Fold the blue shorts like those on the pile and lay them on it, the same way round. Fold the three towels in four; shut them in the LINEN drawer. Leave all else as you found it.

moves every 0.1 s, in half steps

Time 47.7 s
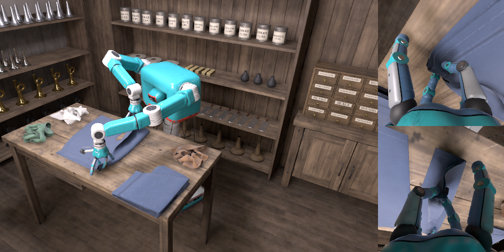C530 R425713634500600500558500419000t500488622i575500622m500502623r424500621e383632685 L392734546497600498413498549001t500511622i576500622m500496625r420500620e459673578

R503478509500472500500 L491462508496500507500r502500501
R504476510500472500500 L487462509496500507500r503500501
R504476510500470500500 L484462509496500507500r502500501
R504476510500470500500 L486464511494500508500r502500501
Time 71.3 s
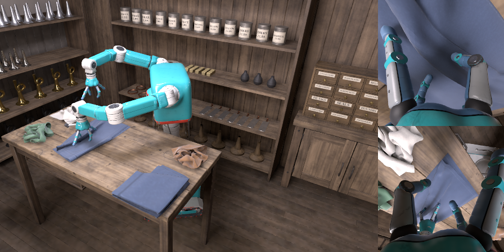C530 R347692680500600501587500451055t500466623i596500608m500534623r404500608e380640744 L347736614500600500409500541055t500534623i592500612m500466624r403500608e409673578

L503500500
L501500501
hold
hold
hold
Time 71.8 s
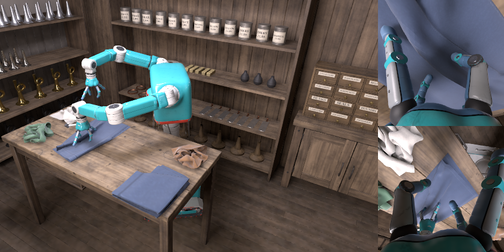C530 R347692680500600501587500451055t500466623i596500608m500534623r404500608e380640744 L347736615500600500409500541055t500534623i592500612m500466624r403500608e409673578

L500498500t500508500m500492500
L499500501t500516500m500484500
L497500503t500523500m500476500
L497500503t500528500m500472499
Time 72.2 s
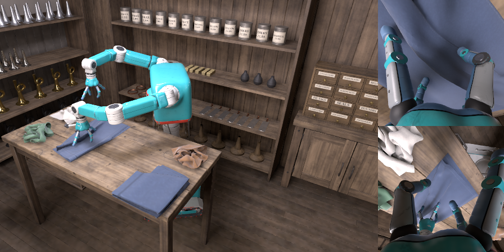C530 R347692680500600501587500451055t500466623i596500608m500534623r404500608e380640744 L346737615500600500409500541090t500553624i592500612m500449624r403500608e409673579

L496500501t500521500m500469497
L496500501m500473495
L496500504t500507499m500480494
L496500504m500489495
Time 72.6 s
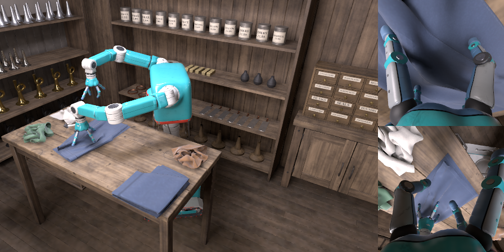C530 R347692680500600501587500451055t500466623i596500608m500534623r404500608e380640744 L345738616500600500409500541126t500571623i592500612m500420620r403500608e408674580

L496500501t500502500m500495498
L496500501m500499500
L496500504m500503501
L496500504m500506503
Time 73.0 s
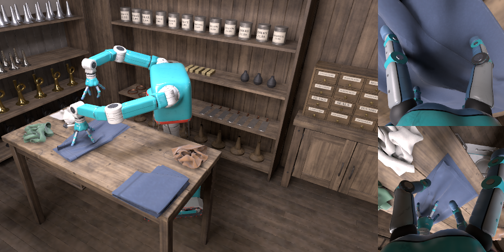C530 R347692680500600501587500451055t500466623i596500608m500534623r404500608e380640744 L344738616500600500409500541126t500572623i592500612m500419620r403500608e407674581

L497500503m500508503
L497500503m500508503
L494500503m500508503
L494500503m500508503
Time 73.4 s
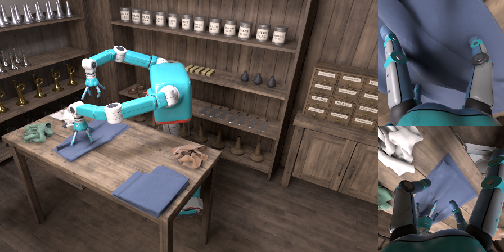C530 R347692680500600501587500451055t500466623i596500608m500534623r404500608e380640744 L342738616500600500409500541126t500572623i592500612m500424622r403500608e407674583

L496500504m500508502
L496500504m500508502
L496502504t500500499m500507502
L496500504m500506502
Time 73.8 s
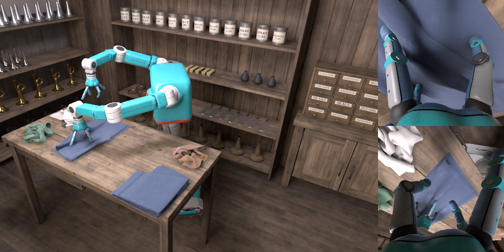C530 R347692680500600501587500451055t500466623i596500608m500534623r404500608e380640744 L341738617500600500409500541126t500571623i592500612m500428622r403500608e406674584

L496500504
L496500504m500506503
L496500504
L494500503t500501500m500506503
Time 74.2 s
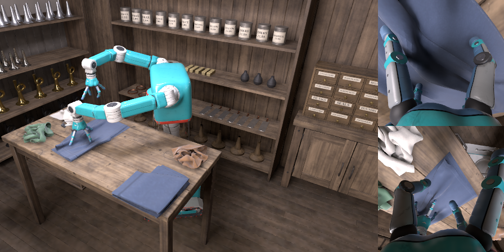C530 R347692680500600501587500451055t500466623i596500608m500534623r404500608e380640744 L340738618500600500409500541126t500571623i592500612m500427623r403500608e405674586

L494500503
Lm500507503
L497500503
L494500503m500508503
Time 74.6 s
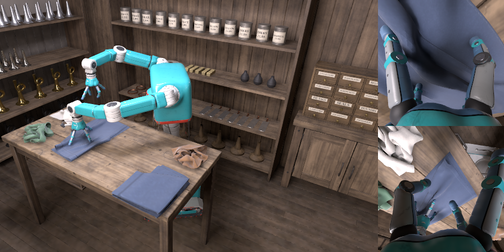C530 R347692680500600501587500451055t500466623i596500608m500534623r404500608e380640744 L339738618500600500409500541126t500572623i592500612m500427623r403500608e404674587

L494500503
Lt500500501
hold
hold
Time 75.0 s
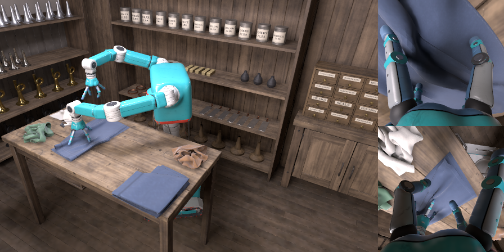C530 R347692680500600501587500451055t500466623i596500608m500534623r404500608e380640744 L339738618500600500409500541126t500572624i592500612m500428623r403500608e404674588

Lm500508502
Lm500508502
L501502501
Lt500500499
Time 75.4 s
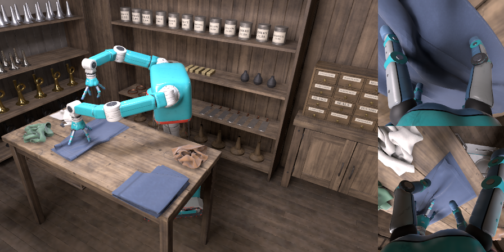C530 R347692680500600501587500451055t500466623i596500608m500534623r404500608e380640744 L339738618500600500409500541126t500572624i592500612m500429623r403500608e404674588

hold
L501500501
L501494501m500506502
L501486501
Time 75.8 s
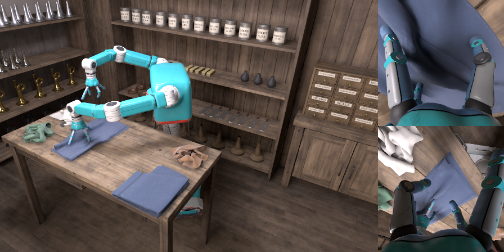C530 R347692680500600501587500451055t500466623i596500608m500534623r404500608e380640744 L339737618500600500409500541126t500572623i592500612m500431624r403500608e404674588

L500474500
L500470500m500502501
L501474501m500496499
L503482500m500494498
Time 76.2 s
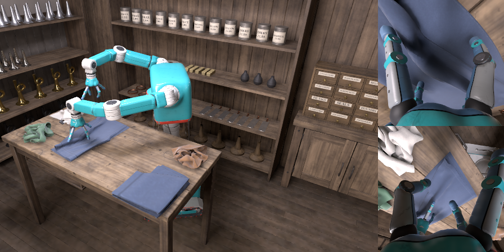C530 R347692680500600501587500451055t500466623i596500608m500534623r404500608e380640744 L338733618500600500409500541126t500572623i592500612m500432625r403500608e404672587

L503488500
hold
hold
Lt500498501m500501500
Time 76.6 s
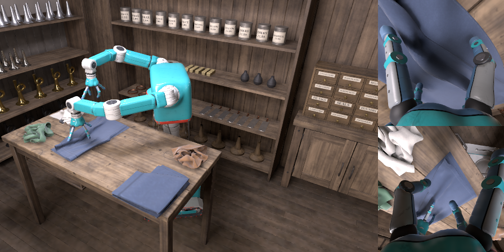C530 R347692680500600501587500451055t500466623i596500608m500534623r404500608e380640744 L338732618500600500409500541126t500572623i592500612m500429623r403500608e404671587

Lt500488500m500510500
Lt500487500m500512500
Lt500489500m500511500
Lt500493500m500510500
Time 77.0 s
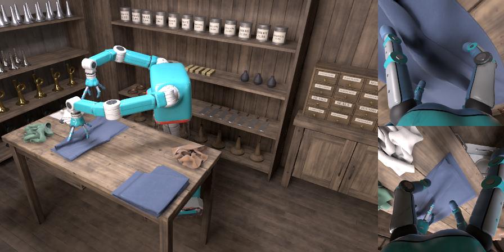C530 R347692680500600501587500451055t500466623i596500608m500534623r404500608e380640744 L338732618500600500409500541104t500558623i592500612m500441624r403500608e404671587

Lt500495500m500511500
Lt500495500m500511500
Lt500495500m500511500
Lt500493500m500511500
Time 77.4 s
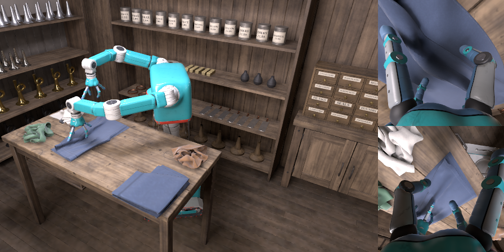C530 R347692680500600501587500451055t500466623i596500608m500534623r404500608e380640744 L338732618500600500409500541085t500552623i592500612m500453624r403500608e404671587

Lt500492500m500511500
Lt500492500m500511500
Lt500493500m500505500
Lt500493500m500505500
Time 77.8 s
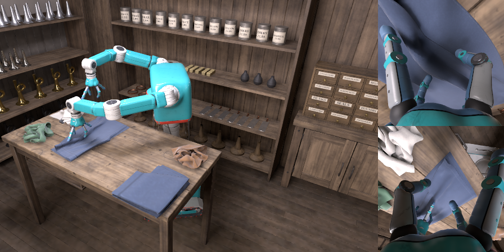C530 R347692680500600501587500451055t500466623i596500608m500534623r404500608e380640744 L338732618500600500409500541066t500543623i592500612m500463624r403500608e404671587

Lt500499499m500504499
Lt500491498i502500498m500516496r503500503
Lt500495500i504500497m500501500r501500500
hold
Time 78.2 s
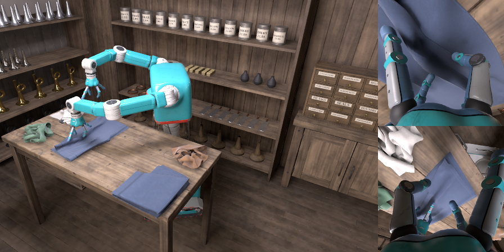C530 R347692680500600501587500451055t500466623i596500608m500534623r404500608e380640744 L338732618500600500409500541051t500536623i593500612m500471622r405500609e404671587

Li503500497
Lt500499500i503500497
L503498500i503500497r498500498
L504498499i503500497r498500498
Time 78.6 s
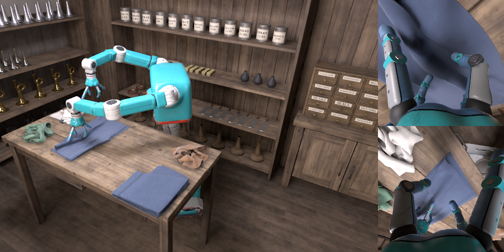C530 R347692680500600501587500451055t500466623i596500608m500534623r404500608e380640744 L339732618500600500409500541055t500535623i593500611m500466623r408500612e404671587

L506496497r498500498
L506496497r498500498
L506496497r498500498
L506498497
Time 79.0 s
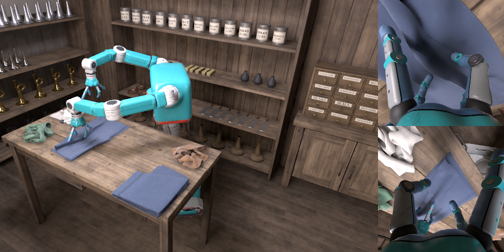C530 R347692680500600501587500451055t500466623i596500608m500534623r404500608e380640744 L339732618500600500409500541055t500535623i593500612m500466623r409500613e405671586

hold
L504498499
L507496499
L507496499
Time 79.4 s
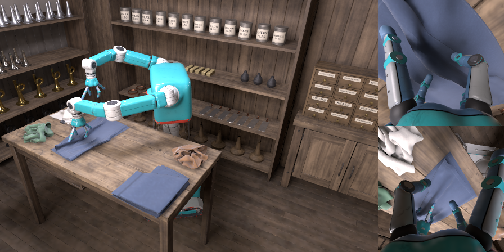C530 R347692680500600501587500451055t500466623i596500608m500534623r404500608e380640744 L340732617500600500409500541055t500535623i593500612m500466623r410500614e405671585

L506496497
L506498497
L506498497
L506498497
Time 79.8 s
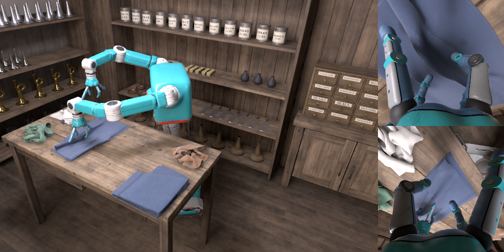C530 R347692680500600501587500451055t500466623i596500608m500534623r404500608e380640744 L341732617500600500409500541055t500535623i593500612m500466623r410500614e406671584

L506496497
L506496497
hold
L504498499
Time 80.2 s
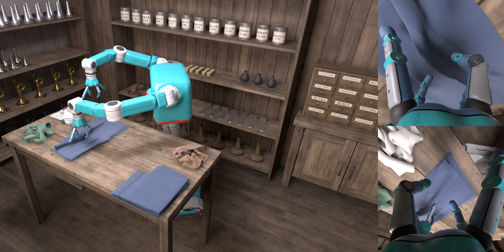C530 R347692680500600501587500451055t500466623i596500608m500534623r404500608e380640744 L342732616500600500409500541055t500535623i593500612m500466623r410500614e406671583

L507498499
hold
L506496497
L506496497
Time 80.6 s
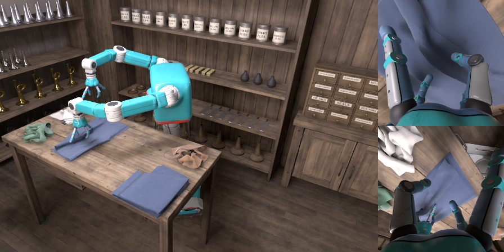C530 R347692680500600501587500451055t500466623i596500608m500534623r404500608e380640744 L343732616500600500409500541055t500535623i593500612m500466623r410500614e407671582

hold
hold
hold
L503498500
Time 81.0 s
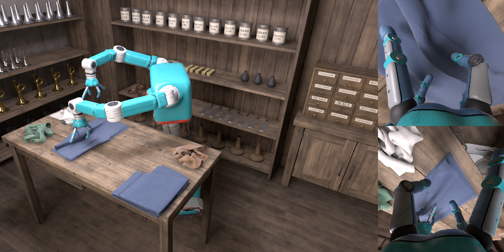C530 R347692680500600501587500451055t500466623i596500608m500534623r404500608e380640744 L343732616500600500409500541055t500535623i593500612m500466623r410500614e407671581

hold
L501500499
L501504499
L501506501
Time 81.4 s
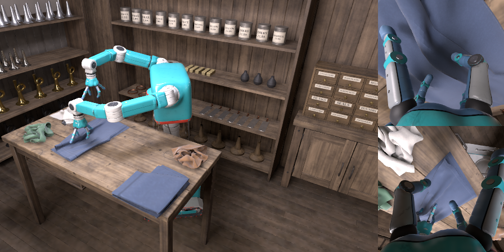C530 R347692680500600501587500451055t500466623i596500608m500534623r404500608e380640744 L343733615500600500409500541055t500535623i593500612m500466623r410500614e407671581

L501506501
L501508501
L503508500
L503508500
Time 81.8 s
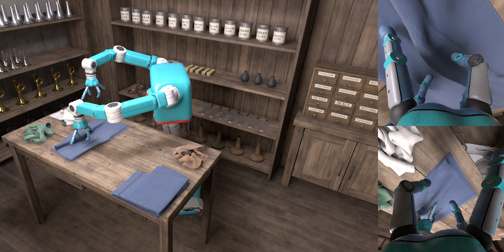C530 R347692680500600501587500451055t500466623i596500608m500534623r404500608e380640744 L343735616500600500409500541055t500535623i593500612m500466623r410500614e407672582

L503508500
L503508500
L501508499
L501508499
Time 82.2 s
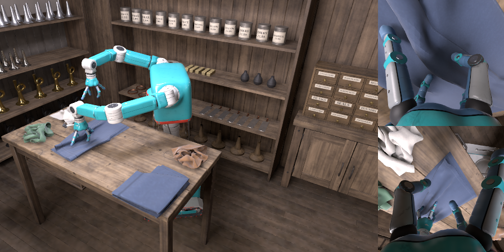C530 R347692680500600501587500451055t500466623i596500608m500534623r404500608e380640744 L343737616500600500409500541055t500535623i593500612m500466623r410500614e407674582

L503508500m500499500
L503496500m500499500
hold
L500498500t500499500
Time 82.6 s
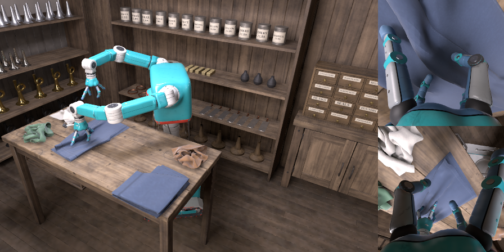C530 R347692680500600501587500451055t500466623i596500608m500534623r404500608e380640744 L343737616500600500409500541055t500535623i593500612m500466623r410500614e407674582

hold
hold
Lm500499500
hold
L503500500t500500501
hold
L501502499m500499501
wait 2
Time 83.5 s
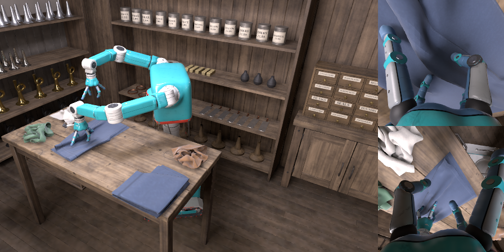C530 R347692680500600501587500451055t500466623i596500608m500534623r404500608e380640744 L343737616500600500409500541055t500534624i593500612m500466623r410500614e407674582

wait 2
Lt500506499m500492500
L499504501t500517499m500481500
L497502503t500528498m500470498
L497502503t500535497m500459496
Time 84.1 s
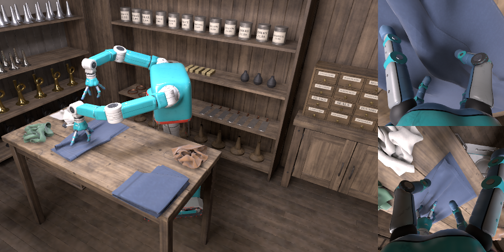C530 R347692680500600501587500451055t500466623i596500608m500534623r404500608e380640744 L343737616500600500409500541078t500547623i593500612m500456623r410500614e407674582

L497504503t500537493m500458492
L496502501t500526493m500466490
L494500503500498500500t500512495m500479491
L496498504t500493504m500491496
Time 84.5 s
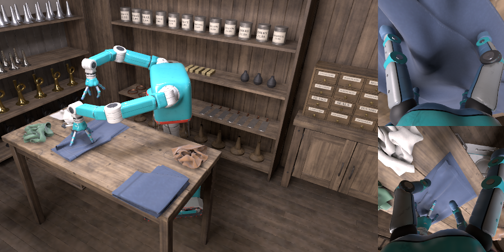C530 R347692680500600501587500451055t500466623i596500608m500534623r404500608e380640744 L341738616500600500409500541126t500583616i593500612m500414616r410500614e406674584

L496500504t500487506m500499500
L496502504t500487506m500507504
L494502503t500489504m500517509r494500495
L496504501t500483504i502500499m500531512r496500497
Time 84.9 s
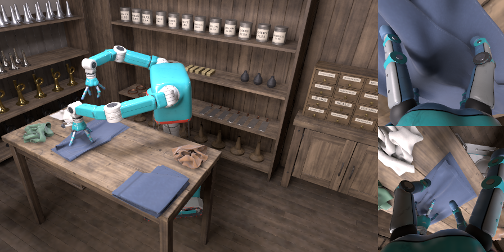C530 R347692680500600501587500451055t500466623i596500608m500534623r404500608e380640744 L340739617500600500409500541126t500572622i593500612m500417618r409500613e405675586

L499504501t500474504i499500501m500543511r499500499
L499504501t500467503i496500503m500552507r504500503
L497508503t500475501i494500504m500545504r506500504
L494512503t500487500i494500504m500534502r505500504
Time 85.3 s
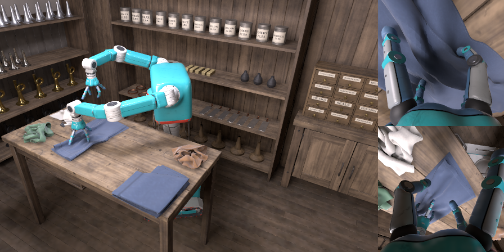C530 R348692680500600500587500451055t500466623i596500608m500534623r404500608e380640744 L339737617501600500409501541087t500543626i590500614m500443627r410500614e404674587

L493510504t500499500i494500504m500523500r506500504
L493508504t500506500i494500504m500514500r506500504
L491506503t500510499i494500503m500505499
L493504504t500509498i494500503m500499498r505500503
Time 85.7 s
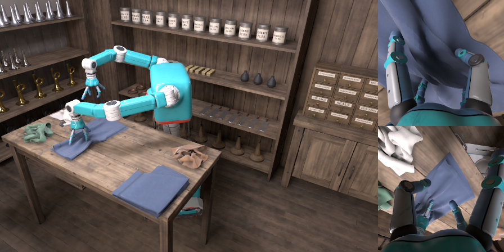C530 R347692680500600501587500451055t500466623i596500608m500534623r404500608e380640744 L338737618502600499409502540082t500545626i583500618m500450628r416500618e403674590

L493504504m500499497
L493502504i497500502m500500498r502500501
L493500504t500500499i501500500m500501498r500500499
L494500503i504500498r498500498
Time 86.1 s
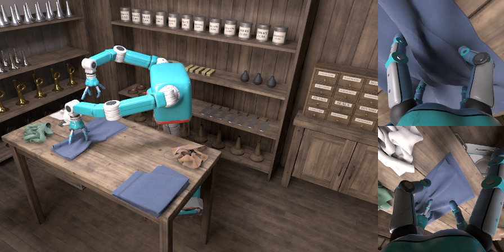C530 R347692680500600501587500451055t500466623i596500608m500534623r404500608e380640744 L336737619501600500409501541093t500551624i579500620m500445624r418500619e402674591

L494500503i507500496m500502499r496500497
L499500501i508500495m500502500r494500497
Lt500501500i508500495m500502500r494500496
L501502501i506500495m500501500r495500496
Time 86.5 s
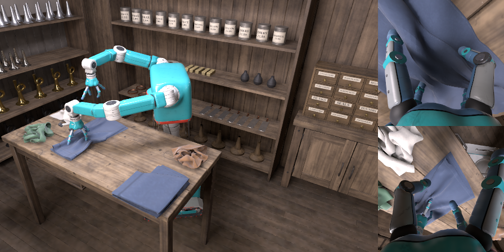C530 R347692680500600501587500451055t500466623i596500608m500534623r404500608e380640744 L336738619500600500409500541093t500550623i587500616m500444623r411500615e402674592

Lt500501500i505500496r495500496
Lr494500495
Li503500497
Li503500498
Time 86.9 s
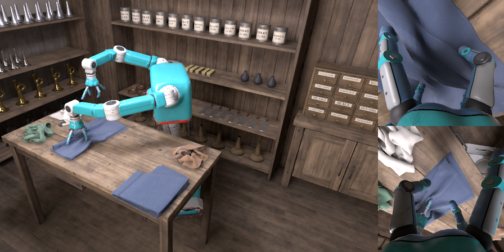C530 R347692680500600501587500451055t500466623i596500608m500534623r404500608e380640744 L336738619500600500409500541095t500551623i592500612m500443623r408500613e402675592

hold
L501492501t500501500
L501476501t500502500i501500499r497500497
L497454497500502503500t500503500i501500499
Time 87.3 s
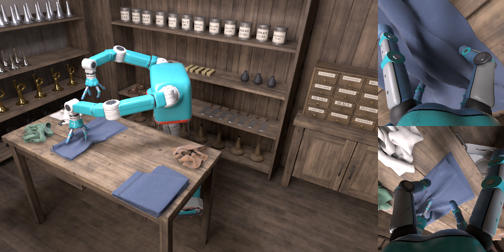C530 R347692680500600501587500451055t500466623i596500608m500534623r404500608e380640744 L336735619500600500409500541095t500552623i594500610m500444623r408500612e402674591

L492432488498502507500t500503500i502500498m500502500r497500497
L484422480494504511500
L477428470488504517500i503500497
L470434462487506521500
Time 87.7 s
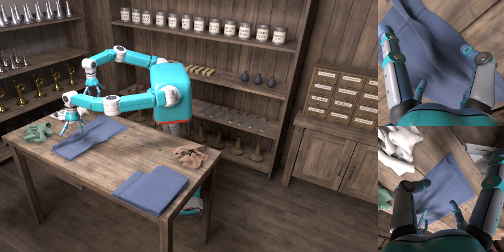C530 R347692680500600501587500451055t500466623i596500608m500534623r404500608e380640744 L331720614490599494410494544096t500554623i594500610m500445623r409500613e403666589

L467438459487506521500
L466436458485506522500i502500498
L464438459487506524500
L469444461488506522500
